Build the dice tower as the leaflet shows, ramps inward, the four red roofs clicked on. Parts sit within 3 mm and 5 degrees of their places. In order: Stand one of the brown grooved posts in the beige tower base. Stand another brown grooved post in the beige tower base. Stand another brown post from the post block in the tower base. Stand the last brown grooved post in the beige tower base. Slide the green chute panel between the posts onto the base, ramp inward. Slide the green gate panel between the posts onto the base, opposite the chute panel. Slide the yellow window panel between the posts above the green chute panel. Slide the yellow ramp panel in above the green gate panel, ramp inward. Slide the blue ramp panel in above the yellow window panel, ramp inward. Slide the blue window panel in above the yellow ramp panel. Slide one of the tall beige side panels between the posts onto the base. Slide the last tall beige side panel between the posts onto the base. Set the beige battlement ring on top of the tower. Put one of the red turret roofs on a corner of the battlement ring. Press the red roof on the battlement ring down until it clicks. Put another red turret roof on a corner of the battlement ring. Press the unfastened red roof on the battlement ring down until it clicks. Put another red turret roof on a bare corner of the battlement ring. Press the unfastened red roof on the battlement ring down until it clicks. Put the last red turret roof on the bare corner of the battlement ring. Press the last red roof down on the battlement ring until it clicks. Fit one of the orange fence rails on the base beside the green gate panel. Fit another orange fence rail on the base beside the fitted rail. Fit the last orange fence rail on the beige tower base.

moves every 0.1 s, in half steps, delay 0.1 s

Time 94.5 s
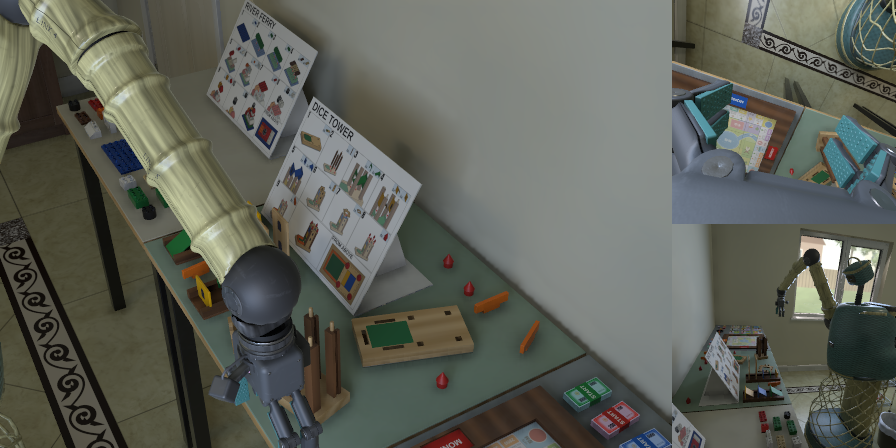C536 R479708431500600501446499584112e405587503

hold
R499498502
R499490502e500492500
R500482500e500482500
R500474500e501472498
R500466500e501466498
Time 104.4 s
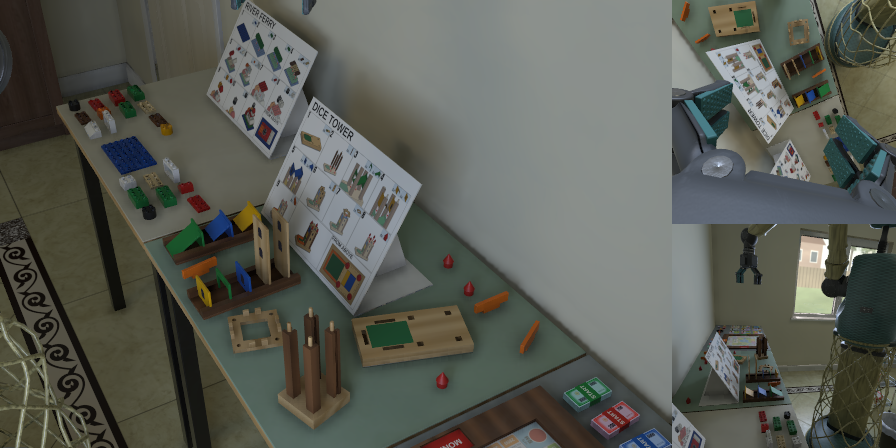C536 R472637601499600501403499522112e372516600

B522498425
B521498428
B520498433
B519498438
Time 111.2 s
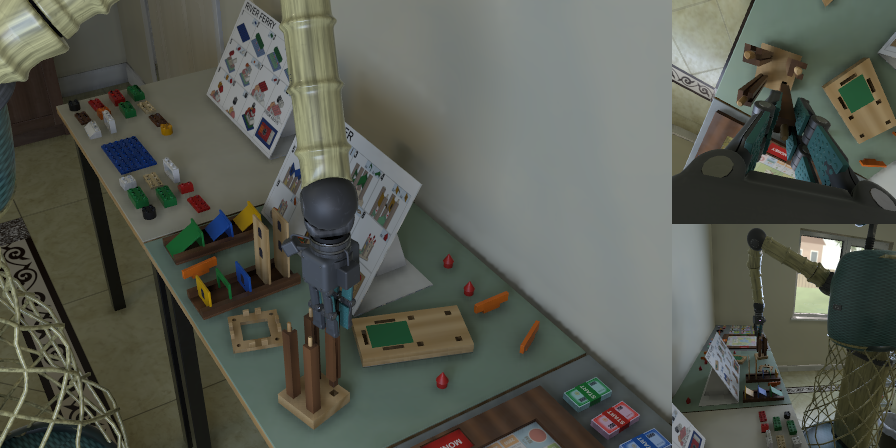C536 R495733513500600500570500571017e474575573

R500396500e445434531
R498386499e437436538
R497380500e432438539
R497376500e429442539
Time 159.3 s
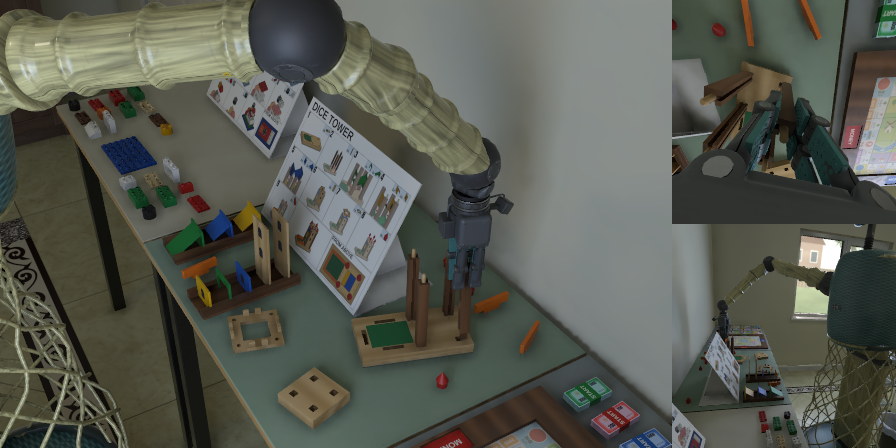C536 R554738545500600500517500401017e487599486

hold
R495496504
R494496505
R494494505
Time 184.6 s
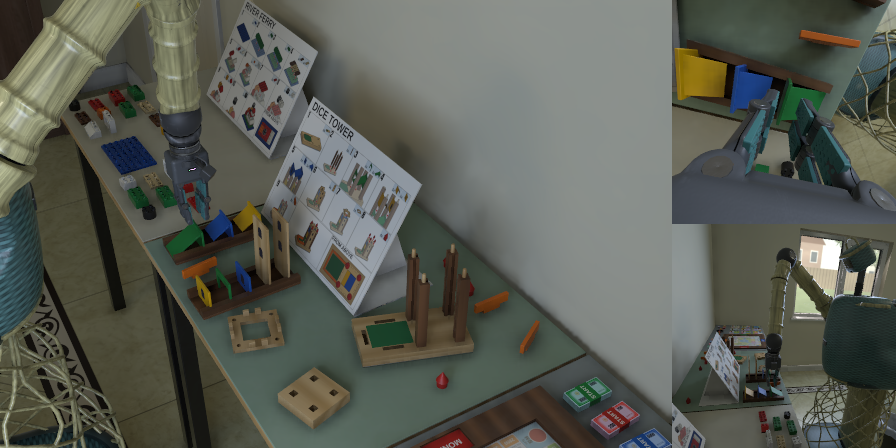C536 R419760629500600500412500452025e430599569

R500504500
R500518500
R500532500
R500534503
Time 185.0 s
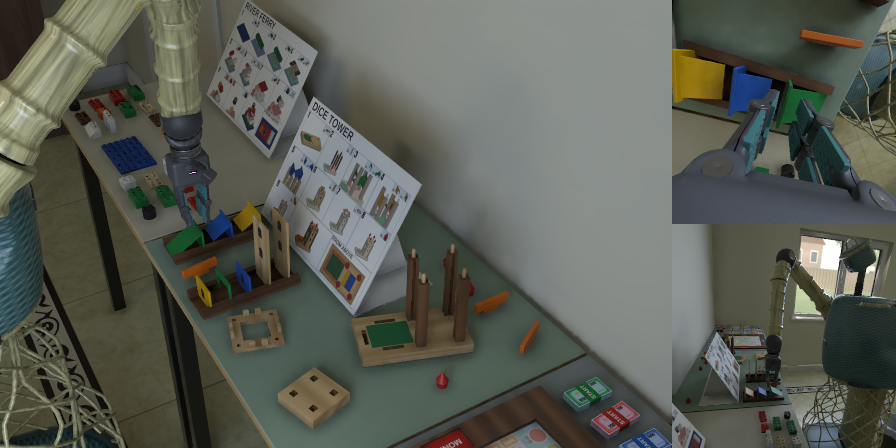C536 R419763629500600500412500452025e430600570

R502530501501502498500
R500516500
R498504499
hold
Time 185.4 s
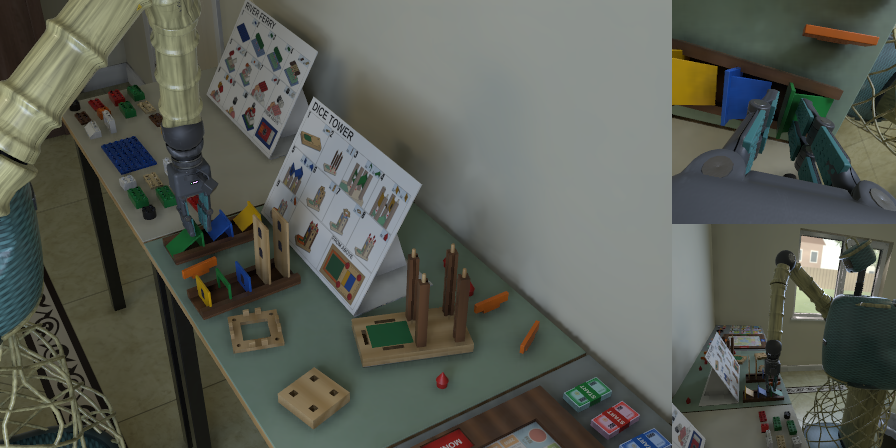C536 R419768629500600500412500453025e428603576

hold
R500500500500500500476
hold
hold
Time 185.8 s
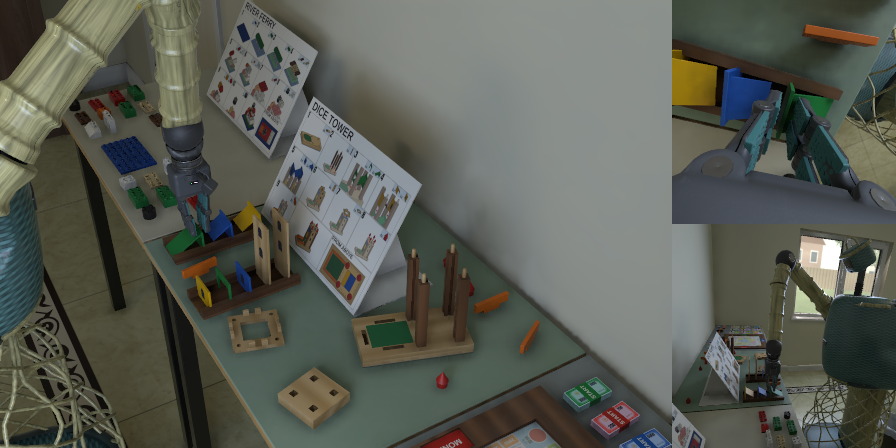C536 R419768629500600500412501453018e428603576

hold
R499496502
R499476502
R500456500
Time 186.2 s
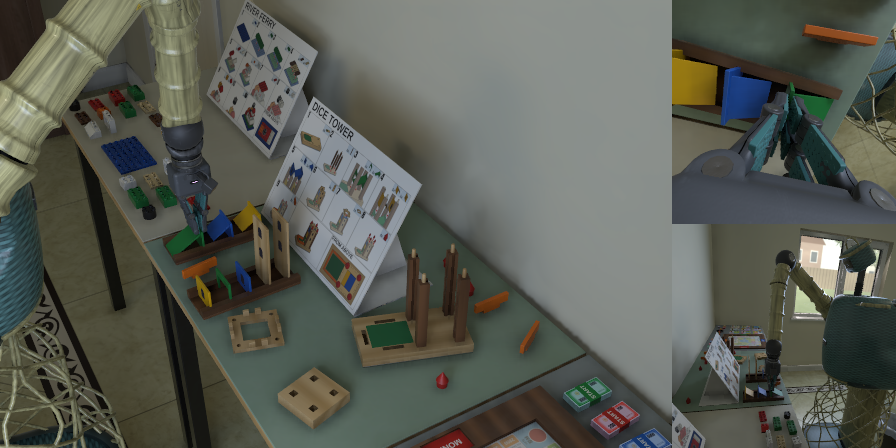C536 R419767629500600500412500453004e428603576

R501444498
R500440493
R498442469e507462436
R501444438499502502500
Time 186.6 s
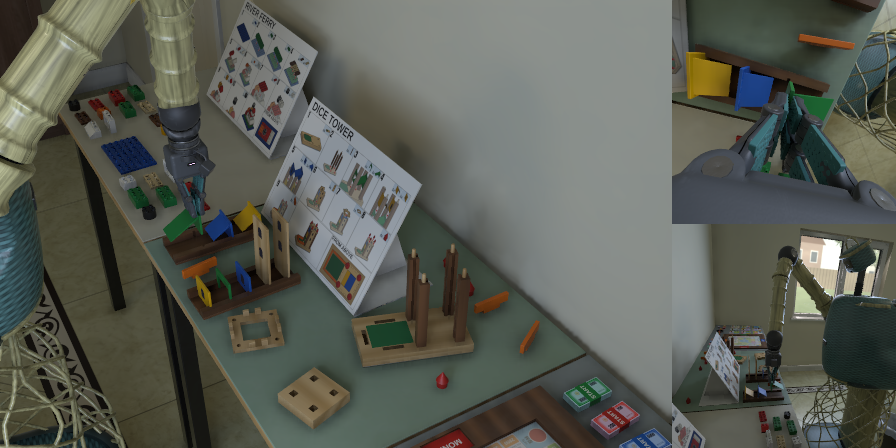C536 R419755627501600501412501453004e428596567

R523442415499504502500
R548440404500506500500
R570442405500506500500
R581448411497506500500e532486359
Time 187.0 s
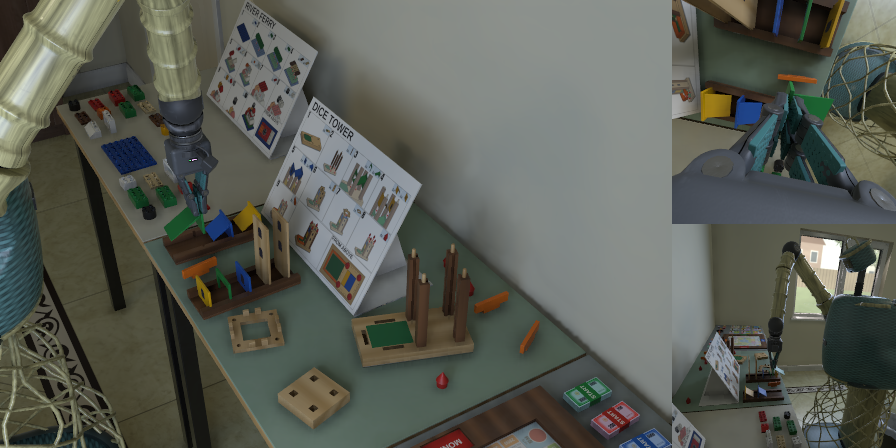C536 R426742609500600501410501456004e430585545

R592452416497508500500e532496362
R599454419498508499500e523500371
R601458423498508499500
R603462427498508499500
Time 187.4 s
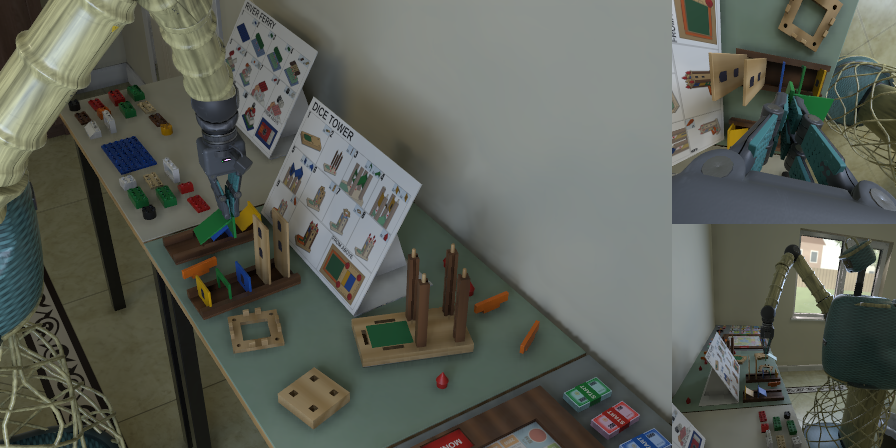C536 R446731590500600501408501461004e436584514

R607462430498508499500
R611464430498508499500e510522406
R613468434498508499500e512526417
R616468437498508499500e511526431
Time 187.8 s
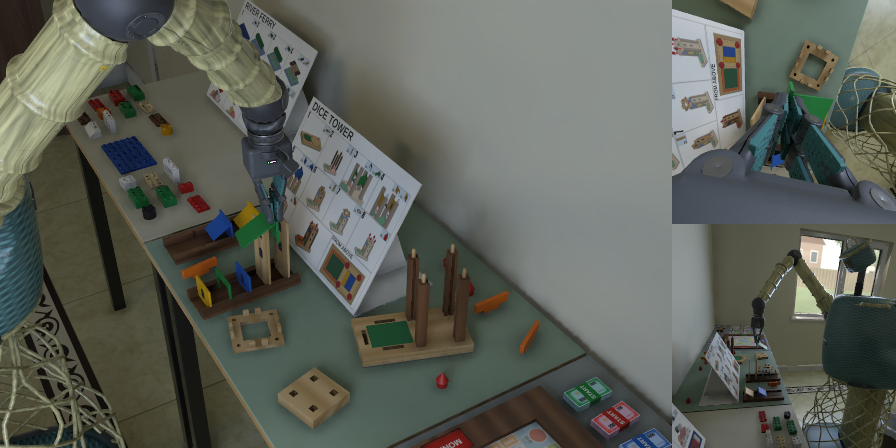C536 R470723575500600501406500466004e439587490

R618470441498510499500e512526444
R619472443498510499500e515528456
R620476445498508499500e519530467
R622480449498508499500e524532478
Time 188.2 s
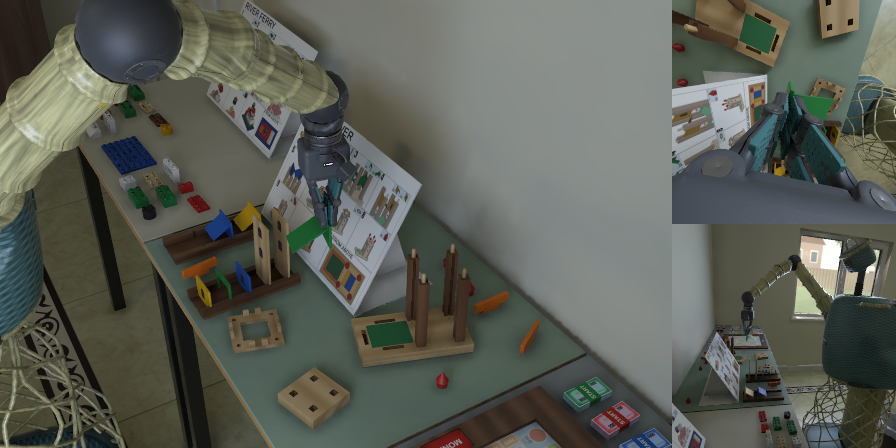C536 R495716562500600501404500472004e442594476

R626482454498508499500e527534490
R630484459498508499500e532536501
R631492467498508499500e539540514
R631500477500506497500e546546529
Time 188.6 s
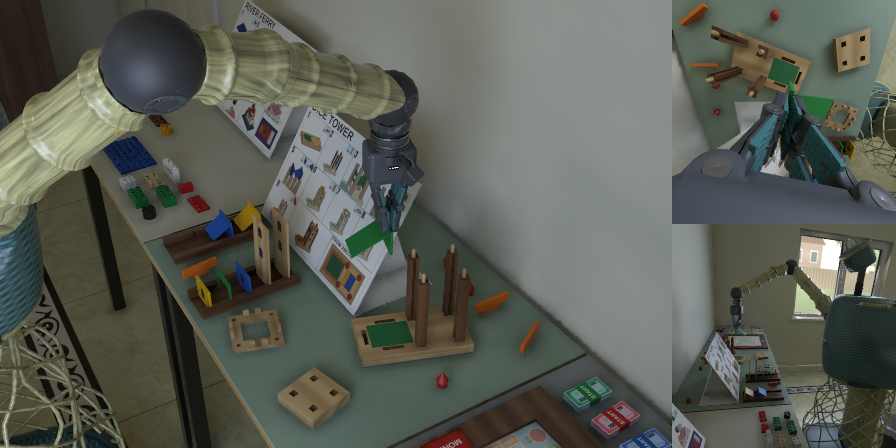C536 R523712552499600501402499478004e448602472

R627512497500506497500e552552548
R615522515500506497500e554554562
R581532525e544546558
R541534528498502496500e529532541
